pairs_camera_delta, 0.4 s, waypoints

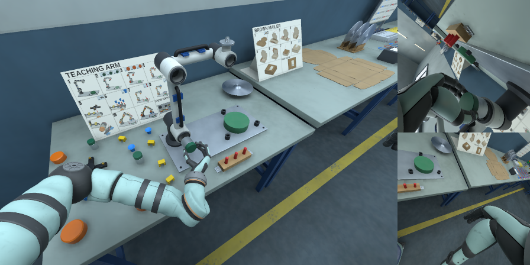R 347 37 276, -19 85 49, 53 -33 78, 81, tips 13 -10 103, 18 89 104, 3 90 105. L -24 56 568, -52 -61 60, -86 37 -36, 33, tips 13 -16 104, 18 -61 105, 3 -61 105. Base. Head 0 36. Camera 552, 0 -69 -72

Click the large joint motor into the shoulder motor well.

R: position x=+0 y=+0 z=+0 rotation rx=+0.0 ry=+0.1 rz=-0.1 thumb thumb_x=+0 thumb_y=+0 thumb_z=+0 index index_x=+0 index_y=+0 index_z=+0 | L: position x=-8 y=-10 z=+8 rotation rx=+3.4 ry=-0.5 rz=+2.3 grip=-15 thumb thumb_x=+1 thumb_y=-20 thumb_z=-5 index index_x=-1 index_y=+14 index_z=-3 middle middle_x=+0 middle_y=+6 middle_z=-2 | base forward=+0 left=+0 turn_left=+0.0
